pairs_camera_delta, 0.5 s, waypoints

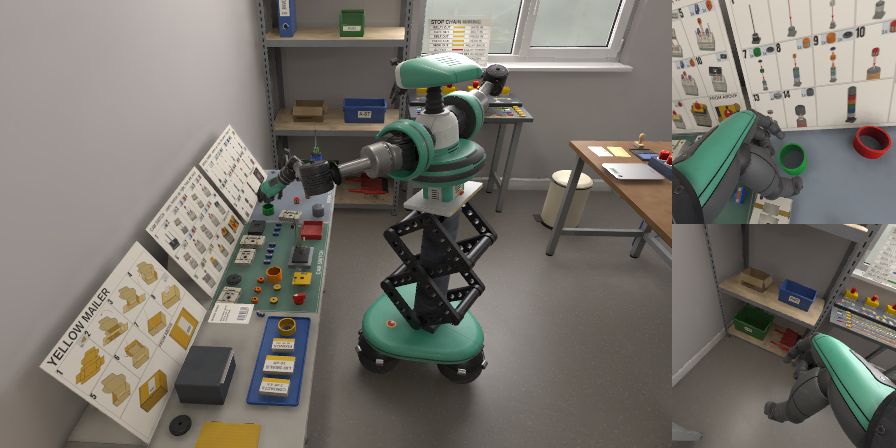R 269 -601 2043, -38 77 51, 1 -55 84, 43, tips 15 7 124, 15 86 126, 6 44 74, -10 40 66, -21 39 60. L -272 -104 1756, -10 56 82, 95 -19 25, 41, tips 15 -9 124, 15 -85 125, 6 -44 74, -10 -40 66, -21 -39 60. Base. Camera 942, -1 -84 -55

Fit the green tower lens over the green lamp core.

R: position x=+0 y=+0 z=+1 rotation rx=+0.0 ry=+0.1 rz=+0.0 grip=-1 thumb thumb_x=+0 thumb_y=+0 thumb_z=+0 index index_x=+0 index_y=+0 index_z=+0 middle middle_x=+0 middle_y=+0 middle_z=+0 ring ring_x=+0 ring_y=+0 ring_z=+0 little little_x=+0 little_y=+0 little_z=+0 | L: position x=-6 y=+19 z=-1 rotation rx=+0.1 ry=-0.2 rz=+0.2 grip=+1 thumb thumb_x=+0 thumb_y=+1 thumb_z=+0 index index_x=+0 index_y=-1 index_z=+0 middle middle_x=+0 middle_y=+0 middle_z=+0 ring ring_x=+0 ring_y=+0 ring_z=+0 little little_x=+0 little_y=-1 little_z=-1 | base forward=+0 left=+0 turn_left=+0.0
